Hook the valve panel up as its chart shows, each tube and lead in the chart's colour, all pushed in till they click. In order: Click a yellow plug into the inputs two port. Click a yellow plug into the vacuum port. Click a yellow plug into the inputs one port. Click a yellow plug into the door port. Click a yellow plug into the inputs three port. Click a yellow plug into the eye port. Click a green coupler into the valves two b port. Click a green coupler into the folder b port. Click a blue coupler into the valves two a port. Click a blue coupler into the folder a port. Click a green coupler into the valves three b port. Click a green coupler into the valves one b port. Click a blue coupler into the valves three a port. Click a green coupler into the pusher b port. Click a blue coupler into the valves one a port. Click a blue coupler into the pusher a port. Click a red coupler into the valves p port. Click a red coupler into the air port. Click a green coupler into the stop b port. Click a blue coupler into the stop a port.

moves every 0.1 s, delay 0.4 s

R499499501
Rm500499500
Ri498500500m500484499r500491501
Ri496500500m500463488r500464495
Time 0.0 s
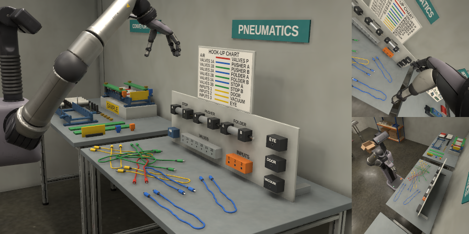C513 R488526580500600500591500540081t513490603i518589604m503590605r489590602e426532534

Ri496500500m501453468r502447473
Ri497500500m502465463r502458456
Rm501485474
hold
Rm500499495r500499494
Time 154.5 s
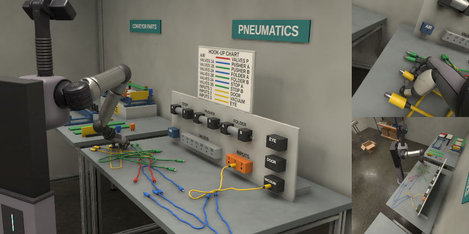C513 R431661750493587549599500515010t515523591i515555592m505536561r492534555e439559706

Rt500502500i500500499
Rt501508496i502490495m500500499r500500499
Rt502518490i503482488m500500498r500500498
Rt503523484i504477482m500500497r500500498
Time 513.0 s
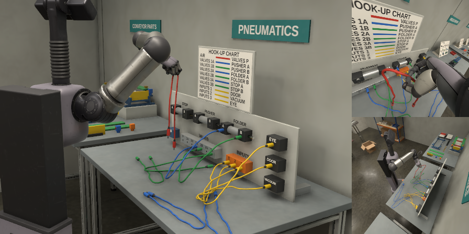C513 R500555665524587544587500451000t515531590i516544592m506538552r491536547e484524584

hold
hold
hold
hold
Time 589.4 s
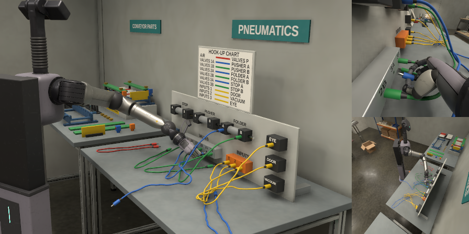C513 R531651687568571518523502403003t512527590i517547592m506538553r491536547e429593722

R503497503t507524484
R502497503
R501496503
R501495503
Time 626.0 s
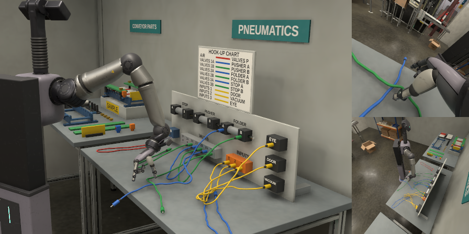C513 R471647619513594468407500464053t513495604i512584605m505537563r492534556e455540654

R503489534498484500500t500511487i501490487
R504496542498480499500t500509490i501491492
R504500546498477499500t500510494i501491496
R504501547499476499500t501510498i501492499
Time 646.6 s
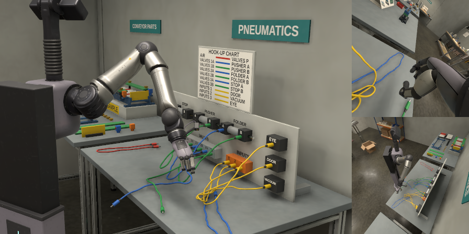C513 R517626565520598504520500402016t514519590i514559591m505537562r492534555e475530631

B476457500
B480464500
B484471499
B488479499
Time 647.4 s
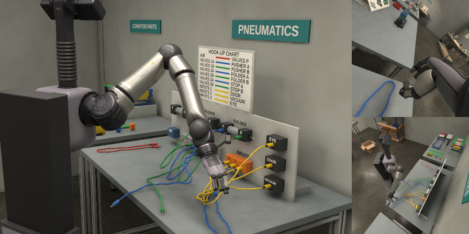C513 R537626529520598504519500402016t514519590i514559591m505537562r492534555e495530596

hold
hold
hold
hold
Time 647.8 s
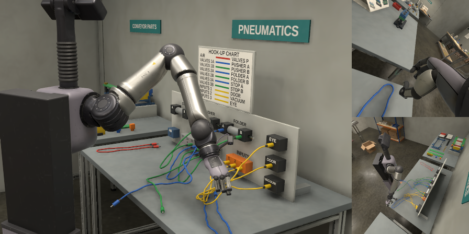C513 R537625529521598504520500402016t514519590i514559591m505537562r492534555e496530595

hold
R498505499
R497513498500499500500
R494526496
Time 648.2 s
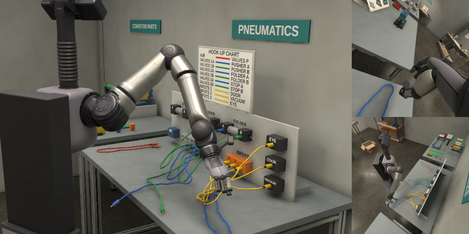C513 R538625528520598504520500402016t514519590i514559591m505537562r492534555e496530595

R492535495
R490542493
R490542492
R491536492
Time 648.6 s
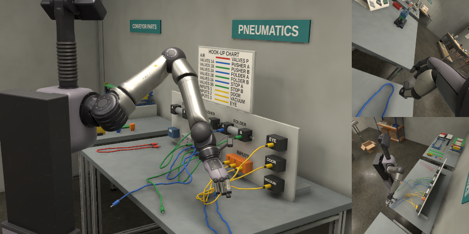C513 R537629528520598504520500402016t514519590i514559591m505537562r492534555e499537599

R492526494
R495515497
hold
hold
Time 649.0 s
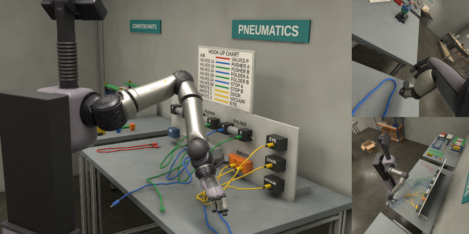C513 R534644525520598504520500402016t514519590i514559591m505537562r492534555e506558605

hold
hold
R501503500t500502500i500498500
R504507500t501507498i501493498m500500499r500500499
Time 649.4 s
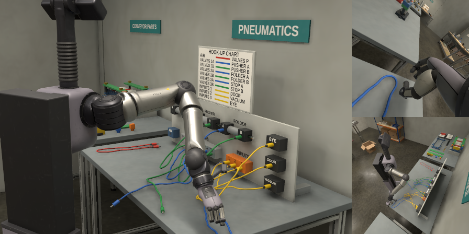C513 R533648524520598504520500402016t514519590i514559591m505537562r492534555e507563605

R508515499t500503499i500497499m499500500r499500500
R511520499t501508498i501493498m500500498r500500498
R512524499t500498501i499503501m500500501r500500501e507515490
R510523500e506514491
R506520500500501500500i499504502e504514494
R503516500t500498501e502515497
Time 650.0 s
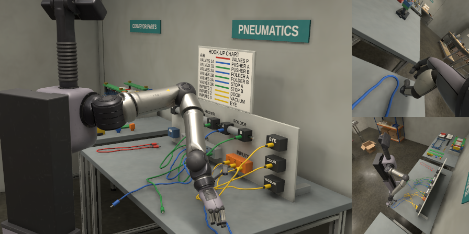C513 R536652524520598504520500402008t514525589i515554590m505537561r491534554e508567604

R501511500e501512499
R500507500e501508499
Re500504500
hold
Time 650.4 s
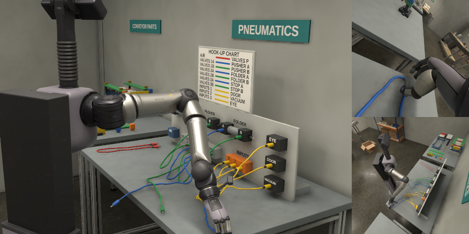C513 R538659524520598504520500402012t514522590i514557592m505537562r492534555e510572602

R499500501
Rt500504500i500496500
Rt500505500i500495500
Ri501495500
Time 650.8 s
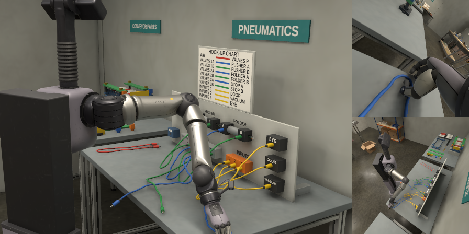C513 R539661524520598504519500402013t514522591i514557592m505537562r492534556e510574602

Ri501495500
Ri501495500
Rt500501500i500495500
Rt500502500i500495500
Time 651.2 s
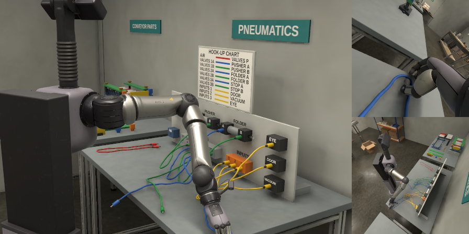C513 R539661524520598504520500402007t514526590i515553592m505537562r492534556e510574602

Rt500503500i500495500
Rt500504500i501495499
Rt500504500i501495499
Rt500504500i501495499
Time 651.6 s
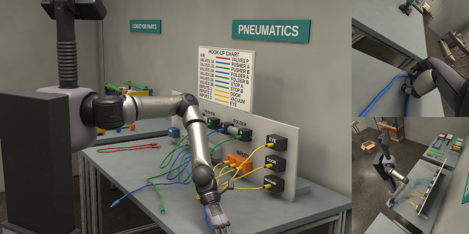C513 R539661524520598504520500402001t514528590i515546592m505537562r492534556e510574602

Rt500505500i500499500
Rt501509495i502491494m500500499r500500499
Rt503518488i504483486m500500497r500500497
Rt504524481i506477478
Rt504524482i506478480m500500497
R499500500m500500497r500500498
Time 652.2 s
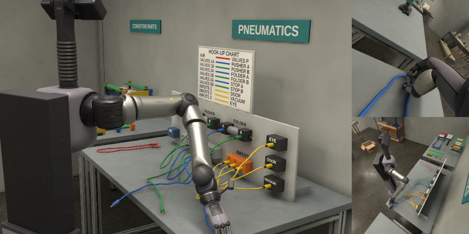C513 R539661524520598504520500402000t514530591i515545593m505537562r492534555e510574602

Rr500500498
Rt504524482i506478480m500500497r500500498
Rr500500498
Rm500500498r500500498
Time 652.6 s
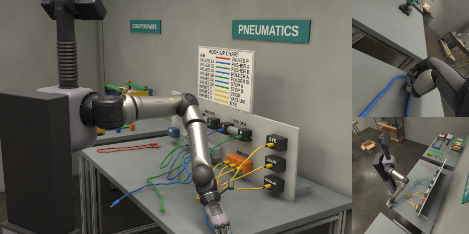C513 R539661524520598504520500402000t514531591i516544592m505537558r492534552e510574602

Ri506477479m500500498r500500498
Rm500500498r500501498
R499499499
R499497499m500501499
R499493498m500501499r500501499
R500489497t504523483i506478481
R500487497t503520487i504481485m500500499r500501499
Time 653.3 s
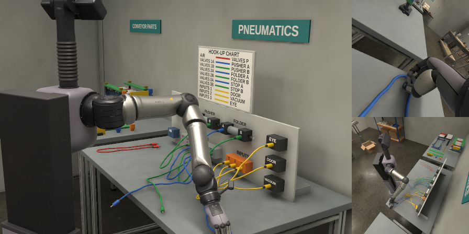C513 R539661524520598504520500402000t514531591i516544592m505537554r492534548e509574602

R500487497t502516490i503485488m500501498r500501499e501488497
R500489498t502514492i503486490m500500499e501488497
R499492498e501491497
R499495499e501494497
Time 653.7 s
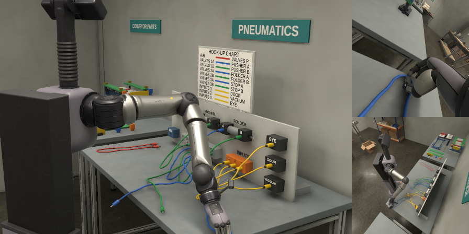C513 R539659523520598504520500402000t514531591i516544593m505538553r492536547e510571601

Rm500500501
hold
hold
R500496496499501500500
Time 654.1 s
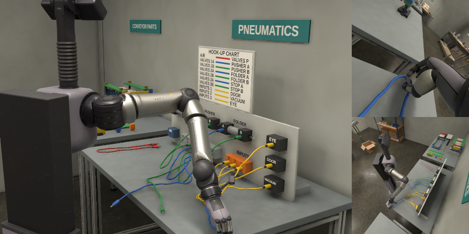C513 R539656522520598504519500402000t514530591i516544593m506538552r492536546e510568600

R501491491498502501500
R503484482497505502500
R505478475497507502500
R506474469496509503500
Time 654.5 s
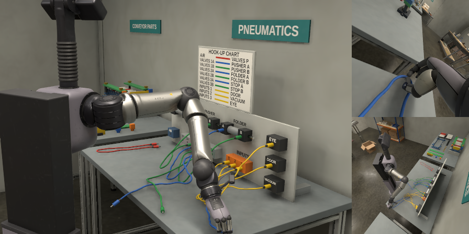C513 R539655522520598504519500402000t514530591i516544593m505538552r492536546e510568600

R506472467496509503500
R505470469496509503500
R503467474496508502500
R501462484496506501500
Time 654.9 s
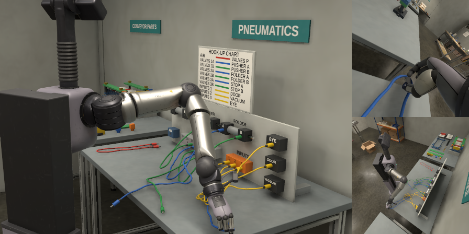C513 R540650516518598500514497401000t514530591i516544593m505538552r492536546e512558592

R499457495496503500500e480462486
R496453505496501499500
R496450511496500498500
R495449514496499497500
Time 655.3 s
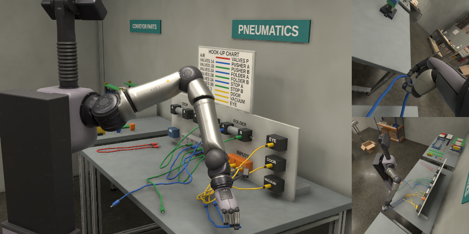C513 R542640505515599494504493400000t514530591i516544593m505538552r492536546e509541574

R495449514496499497500
R495449514496499497500
R495449514497499497500
R496449515498500498500e460469500
